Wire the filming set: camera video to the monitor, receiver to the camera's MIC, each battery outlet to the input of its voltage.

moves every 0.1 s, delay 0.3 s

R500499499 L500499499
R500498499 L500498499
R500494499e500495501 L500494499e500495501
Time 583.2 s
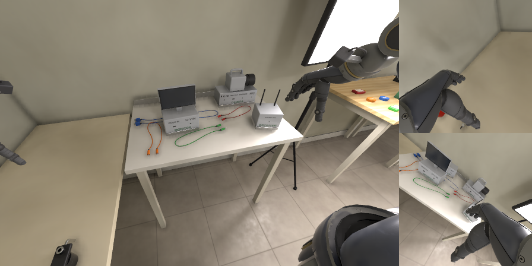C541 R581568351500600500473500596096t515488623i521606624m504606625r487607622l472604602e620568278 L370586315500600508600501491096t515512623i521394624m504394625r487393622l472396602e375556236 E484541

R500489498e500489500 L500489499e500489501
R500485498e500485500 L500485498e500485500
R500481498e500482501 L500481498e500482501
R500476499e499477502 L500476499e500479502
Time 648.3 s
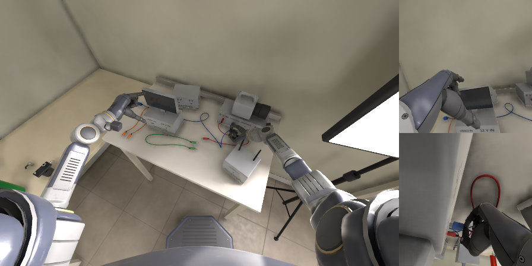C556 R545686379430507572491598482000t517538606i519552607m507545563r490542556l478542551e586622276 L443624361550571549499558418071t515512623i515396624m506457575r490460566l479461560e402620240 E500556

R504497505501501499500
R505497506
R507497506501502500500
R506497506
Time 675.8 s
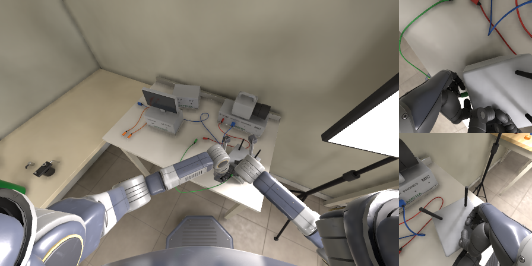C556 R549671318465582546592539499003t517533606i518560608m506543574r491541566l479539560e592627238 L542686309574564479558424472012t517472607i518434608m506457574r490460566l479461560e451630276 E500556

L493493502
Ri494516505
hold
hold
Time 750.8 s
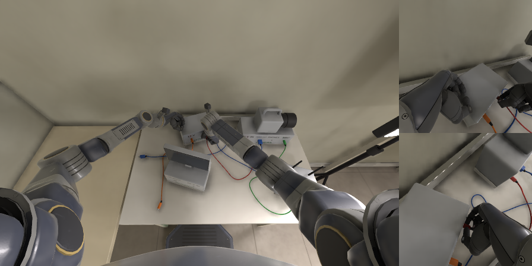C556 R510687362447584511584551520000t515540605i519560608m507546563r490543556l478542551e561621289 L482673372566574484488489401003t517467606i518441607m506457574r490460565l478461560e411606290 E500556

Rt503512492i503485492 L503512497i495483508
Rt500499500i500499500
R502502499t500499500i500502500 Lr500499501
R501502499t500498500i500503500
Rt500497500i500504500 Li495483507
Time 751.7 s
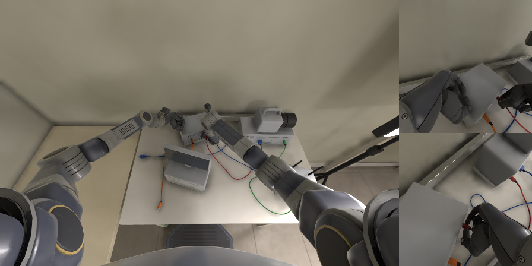C556 R510687361447584511584551520001t515537605i518562608m507546563r490543556l478542551e561622289 L482673372566574484489489401003t517467606i518440607m506456574r490460566l478461560e411606290 E500556

Ri500498500m500499505r500498504l500499504
Rm500499504
Rr500500502 Lr499499500
R501501501r500500502l501500501
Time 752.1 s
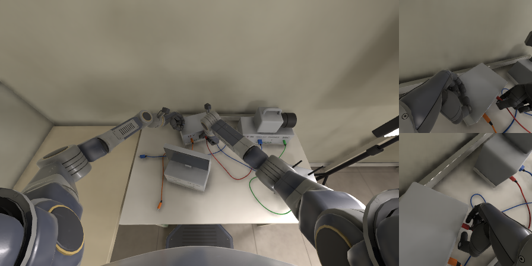C556 R510687361447584511584551520012t517528606i518566608m507545570r490541561l478540555e561622289 L482673372565574484488489401004t517467606i518440607m506456574r490460566l478461560e411606290 E500556

Lm500501500
Rr500501501
R502500501
R504497500 Lr500500501
R506493500
R508490500e509499499
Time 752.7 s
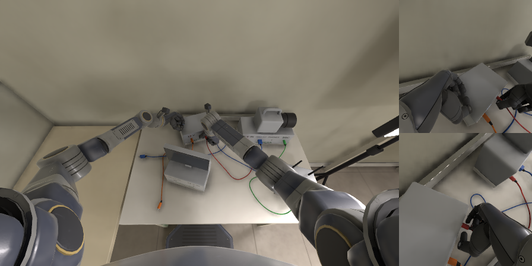C556 R510687361447584511584551520012t517528606i518566608m507544574r490540566l479539559e561622289 L482673372566574484488489401004t517467606i518440607m506457575r490459566l478461560e411606290 E500556

R508490500 Lm500499500
R506493500
hold
Li495482507
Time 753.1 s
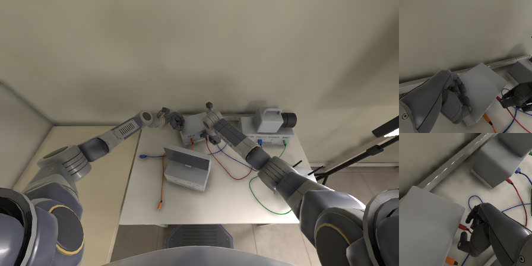C556 R512684361447584511584551520012t517528606i518566608m507544574r490540566l479539559e563622288 L482673372566574484488489401003t517467606i518440607m506457575r490460566l478461560e411606290 E500556

hold
R501501502
R505498502501498500500 L504510498
R511493501503496499500 L504506498
R520487500506493497500 L503497498i495482507
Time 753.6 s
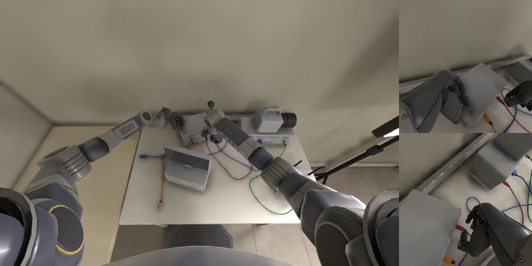C556 R513682360447584511584551520012t517528606i518566608m507544574r490540566l479539559e565622288 L482673372566574484488489401004t517467606i518440607m506456574r490460566l478461560e411606290 E500556

R528481499510491496500 L502488499t500502500i495481506
R532477498511489496500 L495480497501500501500t500504500i496485502
R533474496512488495500e522508474 L485473494505499501500i499498498e477485491
R533474495512488495500 L473470492509499502500i502512495r500500499e472485482
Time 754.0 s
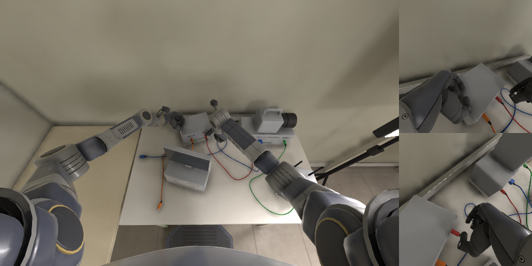C556 R520677360449585512583546530012t517528606i518566608m507544574r490540566l479539559e569623283 L482671370565574482488487402010t517467606i516428613m506456575r490459567l478461560e410605289 E500556

R532475495512488495500 L464469490512498502500i502515495e471489474
R532475497512488495500 L461470490513497502500i502510496
R533476498512488495500 L461471491513497503500i501504498
R534477499511488495500 L462472492513498503500
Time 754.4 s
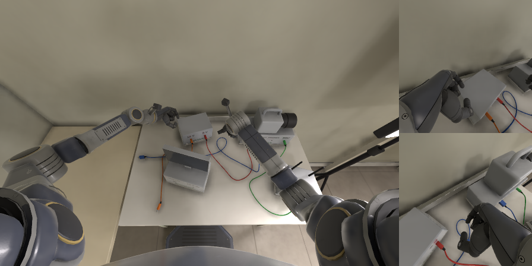C556 R534666358452586519579533552012t517528606i518566608m507544574r490540566l479539559e577628270 L473660368563577491490497401014t517471606i516428611m506456575r490459566l478461560e399599284 E500556

R534476498511488495500 L462472492514498503500i500501500e486504462
R534476497512488495500e507502476 L462472491514497502500e490506462
R534477497512488496500e508500477 L461471491513497502500
R534478497512488496500e510498480 L461471491513498503500
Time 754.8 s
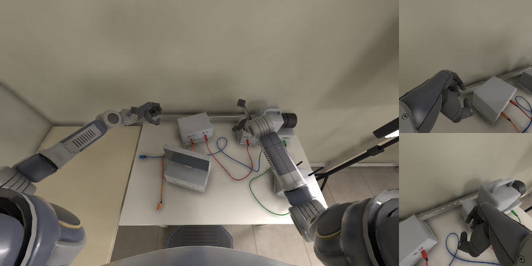C556 R547656358454585525571518569012t517528606i518566608m507544574r490540566l479539559e582631257 L457648366560579508494515401010t517471606i518434608m506456575r490459566l478461560e389597268 E500556

R534480497512489495500e513495482 L461472491513498503500
R533482498512488495500 L462473492513497502500
R533485498512488495500 L464474492513497502500
R534487498511488495500 L470479493510498503500
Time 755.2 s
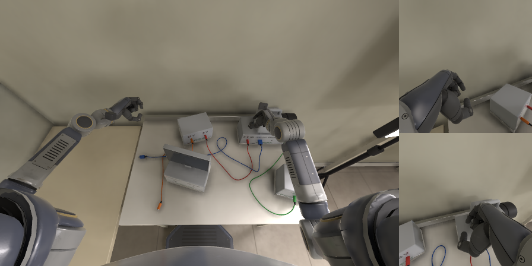C556 R564644358455583533555497583012t517528606i518566608m507544574r490540566l479539559e585631247 L437634363556578529497537407010t517471606i518435608m506456575r490459566l478461560e385600251 E500556

R534488497511488495500 L479485495507499502500
R534488497512488495500 L489492497504499501500
R534489497512488496500
R534489497512488496500
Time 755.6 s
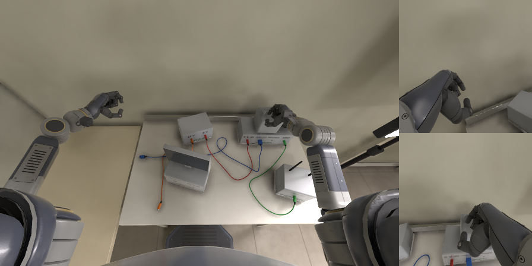C556 R579638358455580539538478590012t517528606i518566608m507544574r490540566l479539559e593627240 L422623361551573544499553415010t517471606i518435608m506456575r490459566l478461560e389607240 E500556

R533488498512488495500
R532487498512488495500
R531487498512488496500
R525489498510490496500
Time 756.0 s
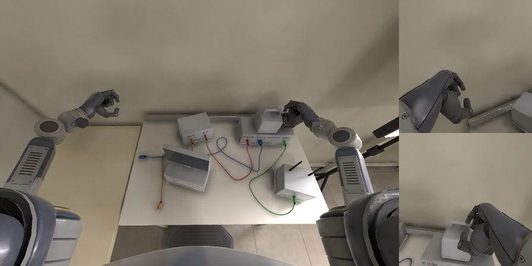C556 R594633357453576545520460589012t517528606i518566608m507544574r490540566l479539559e602620235 L420622361551573547499554416010t517471606i518435608m506456575r490459566l478461560e390609239 E500556

R517492498508493497500
R509496498505496498500
hold
R500499499500500500500
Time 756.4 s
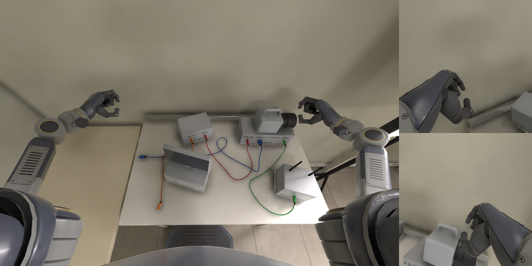C556 R606628357450572549503445583012t517528606i518566608m507544574r490540566l479539559e605618239 L420622361551573546499554416010t517471606i518435608m506456575r490459566l478461560e390609239 E500556

hold
L500499499
R500500499
hold
R499500497e503498497
R499499496e503498497
Re501499499
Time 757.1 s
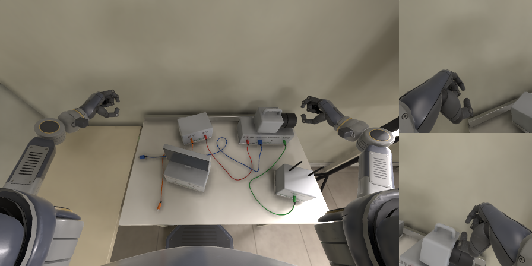C556 R608627357450571550500443582012t517528606i518566608m507544574r490540566l479539559e605618241 L420622361551573546499554416010t517471606i518435608m506456575r490459566l478461560e390608239 E500556

hold
hold
B500501500
B496507503
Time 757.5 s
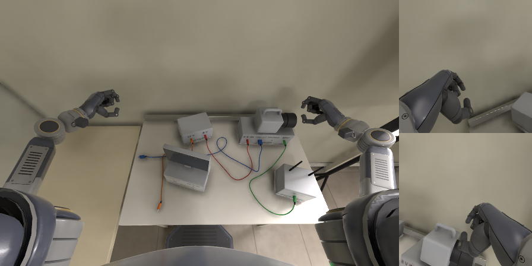C556 R608627356450571550500443582012t517528606i518566608m507544574r490540566l479539559e606617240 L420622361551573546499554416010t517471606i518435608m506456575r490459566l478461560e390608239 E500556

B488517508
B480528513
L492499494501500499500 B474538517
B469544520
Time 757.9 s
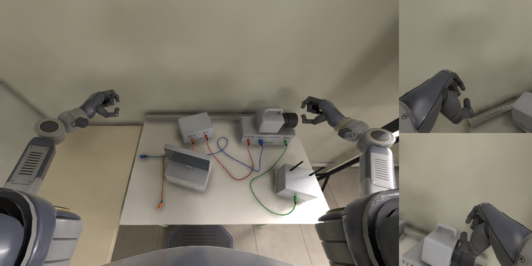C556 R607628356450571549501443582012t517528606i518566608m507544574r490540566l479539559e605617239 L419622360550573546499554416010t517471606i518435608m506456575r490459566l478461560e389608238 E500556

B466548522
B466549522
B467547521
L504500501 B470542519
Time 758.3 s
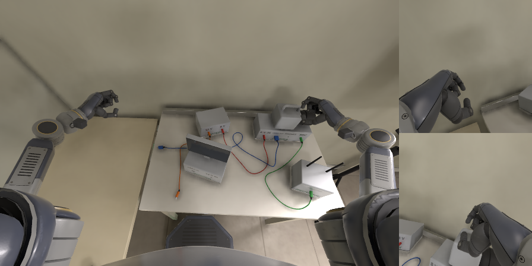C556 R607627356450571550500443582012t517528606i518566608m507544574r490540566l479539559e608617240 L419622360551572547499555416010t517471606i518435608m506456575r490459566l478461560e394609241 E500556

B475536517
B481527513
B489517508
B496506503
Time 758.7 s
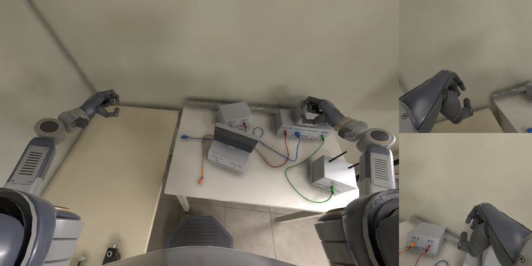C556 R608627356450571550500443582012t517528606i518566608m507544574r490540566l479539559e609617241 L420622361551572547499555416010t517471606i518435608m506456575r490459566l478461560e394609241 E500556

hold
hold
hold
hold
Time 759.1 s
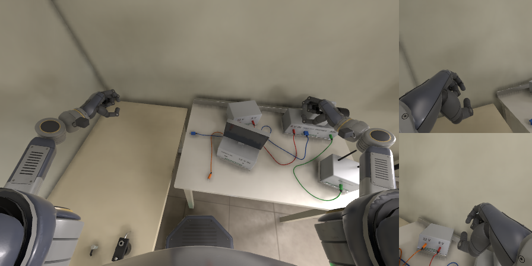C556 R609626357450571550500443582012t517528606i518566608m507544574r490540566l479539559e607617241 L421622361551572547499555416010t517471606i518435608m506456575r490459566l478461560e392609240 E500556

hold
R497498497
hold
hold
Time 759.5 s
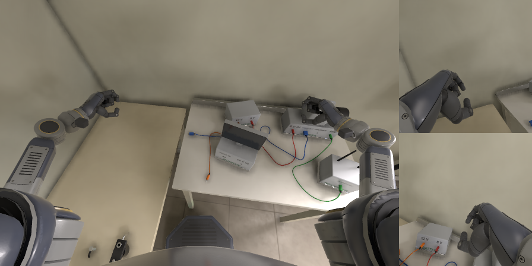C556 R607627356450571550500443582012t517528606i518566608m507544574r490540566l479539559e605617240 L420622361551572547499555416010t517471606i518435608m506456575r490459566l478461560e390609238 E500556

hold
L506503496500503501500
L511507492499507502500
L518513488498511504500
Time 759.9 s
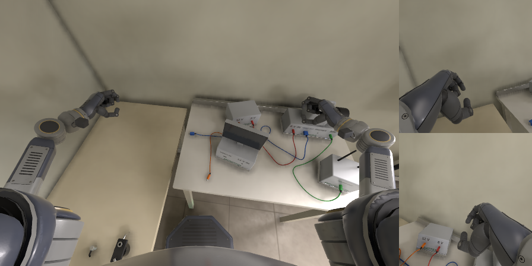C556 R608627356450571550500443582012t517528606i518566608m507544574r490540566l479539559e606617240 L420622361551572547499555416010t517471606i518435608m506456575r490459566l478461560e391609239 E500556

L526517486498514506500
L530519485498516506500e500500507
L530520485497517506500
L529520484497517506500
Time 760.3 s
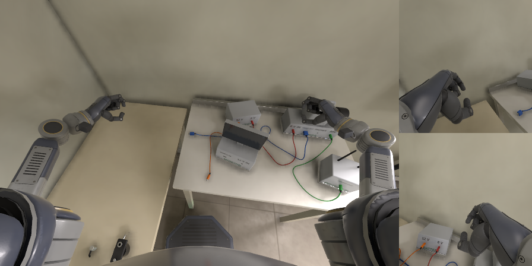C556 R608627356450571550500443582012t517528606i518566608m507544574r490540566l479539559e606617240 L426627357553576538486553416010t517471606i518435608m506456575r490459566l478461560e392610239 E500556

L530520484497517506500
L530520484498517506500e498498515
L530520484498517506500
L530519484497517506500
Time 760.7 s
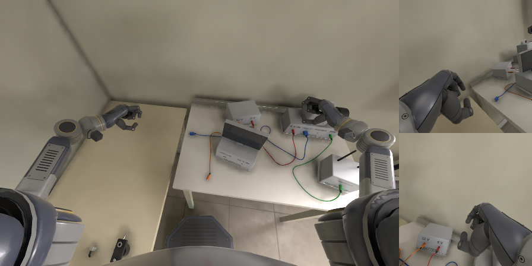C556 R608627356450571550500443582012t517528606i518566608m507544574r490540566l479539559e605617240 L440636350553582521460547421010t517471606i518435608m506456575r490459566l478461560e392610242 E500556

L531520484497517506500
L530520484497516506500e501497521
L530520484498516506500e502496523
L530520484498517506500e505497525
